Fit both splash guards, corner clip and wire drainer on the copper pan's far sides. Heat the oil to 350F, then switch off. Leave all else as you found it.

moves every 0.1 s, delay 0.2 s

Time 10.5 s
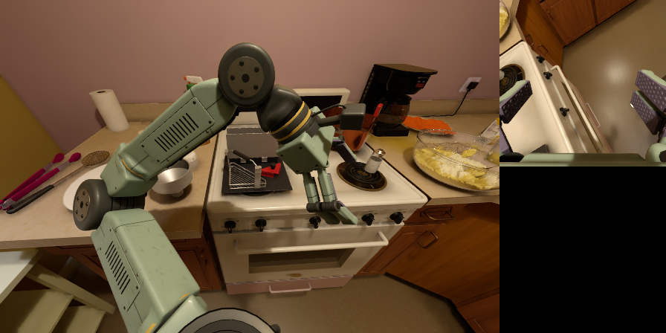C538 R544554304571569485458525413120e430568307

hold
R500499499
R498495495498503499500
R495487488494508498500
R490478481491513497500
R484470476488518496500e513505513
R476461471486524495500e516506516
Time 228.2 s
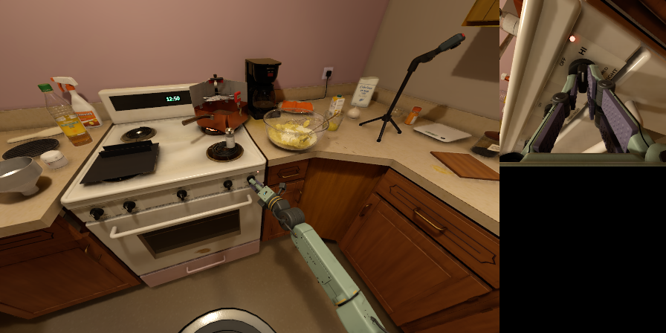C539 R506638385449513585548587515012e570636249

hold
hold
hold
hold
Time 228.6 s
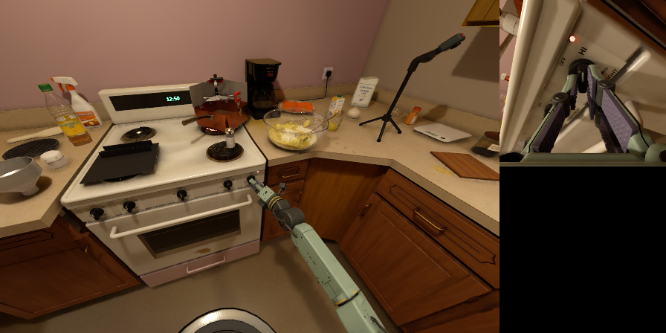C539 R506638385449513585548587515012e570636249

hold
hold
hold
hold
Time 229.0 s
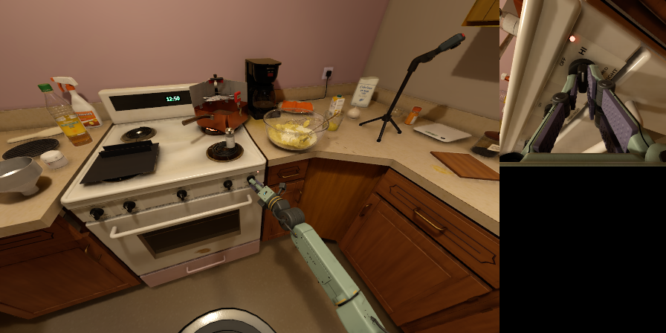C539 R506638385449513585548587515012e570636249

hold
hold
hold
hold
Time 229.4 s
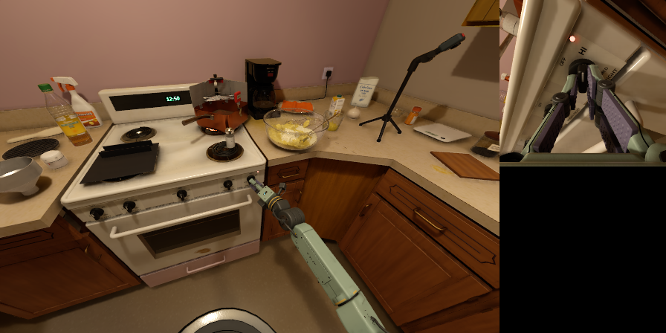C539 R506638385449513585548587515012e570636249

hold
hold
hold
hold
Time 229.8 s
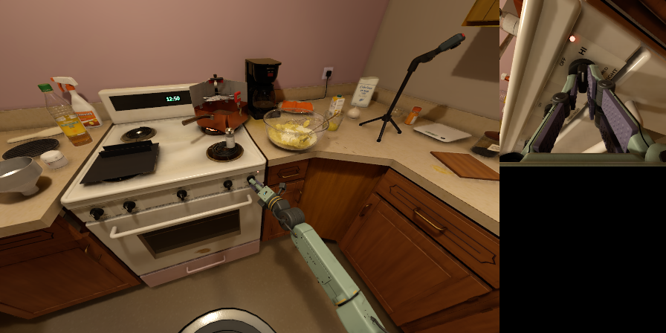C539 R506638385449513585548587515012e570636249

hold
hold
hold
hold
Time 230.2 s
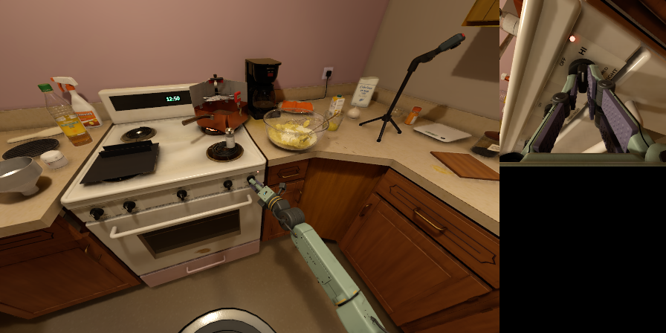C539 R506638385449513585548587515012e570636249

hold
hold
hold
hold
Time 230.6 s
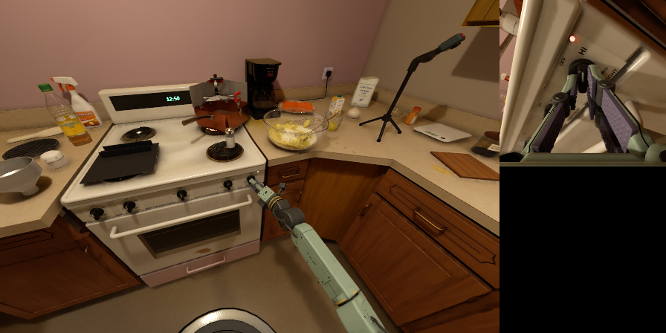C539 R506638385449513585548587515012e570636249

hold
hold
hold
hold
